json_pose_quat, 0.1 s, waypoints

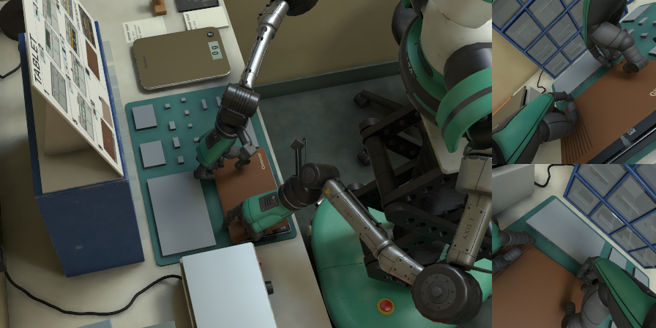R 485 -7 22, -34 -3 -94, 93 9 -34, 29, tips 16 18 107, 16 80 109, 7 44 74, -10 40 66, -22 39 60. L 444 133 12, 5 0 -100, -100 0 -5, 0, tips 33 -78 95, 29 -111 120, 5 -41 64, -10 -38 59, -22 -37 55. Base. Camera 604 914 1370, -10 -57 -82, -99 15 1
{"right": {"position": [0.485, -0.007, 0.022], "rotation": [0.118, -0.662, -0.729, 0.128], "gripper": 0.029, "thumb": [0.016, 0.018, 0.107], "index": [0.016, 0.080, 0.109], "middle": [0.007, 0.044, 0.074], "ring": [-0.010, 0.040, 0.066], "little": [-0.022, 0.039, 0.060]}, "left": {"position": [0.444, 0.133, 0.012], "rotation": [0.019, -0.706, 0.708, -0.018], "gripper": 0.000, "thumb": [0.033, -0.078, 0.095], "index": [0.029, -0.111, 0.120], "middle": [0.005, -0.041, 0.064], "ring": [-0.010, -0.038, 0.059], "little": [-0.022, -0.037, 0.055]}, "base": [0.000, 0.000, 0.000]}

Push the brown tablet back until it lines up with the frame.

{"right": {"position": [0.482, -0.009, 0.022], "rotation": [0.121, -0.662, -0.727, 0.136], "index": [0.015, 0.079, 0.110], "ring": [-0.010, 0.040, 0.067], "little": [-0.021, 0.039, 0.060]}, "left": {"position": [0.442, 0.133, 0.011], "rotation": [0.015, -0.703, 0.711, -0.016], "thumb": [0.033, -0.077, 0.094], "index": [0.028, -0.103, 0.123], "ring": [-0.010, -0.037, 0.059], "little": [-0.021, -0.037, 0.055]}}
